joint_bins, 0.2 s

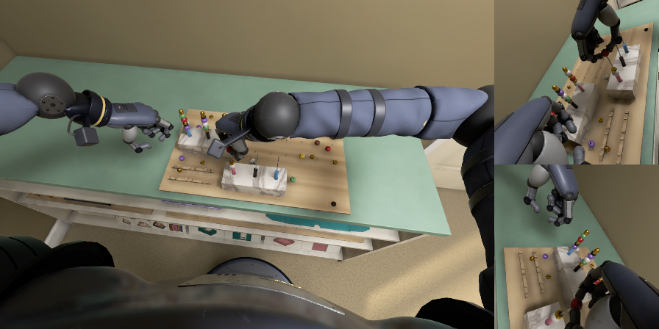R joints 81 19 -93 117 50 -65 62, 408 92 159, -5 5 -100, 70 72 0, 4, tips 18 33 106, 18 59 108, 7 45 62, -10 42 56, -22 42 52. L joints 105 88 -118 128 91 -43 -7, 399 280 161, -5 -5 -100, -71 70 0, 10, tips 18 -29 106, 18 -65 108, 7 -44 74, -10 -40 66, -21 -39 60. Torso joints 714. Base. Head 8 60. Camera 116 10 609, 50 7 -86, 14 -99 0

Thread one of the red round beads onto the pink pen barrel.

124 128 125 127 122 130 129 0 128 128 128 128 128 128 128 128 128 128 128 128 128 128 128 128 128 128 128 129 128 127 28 128 128 128 128 128 128 128 128 128 128 128 128 128 128 128 128 128 128 128 128 128
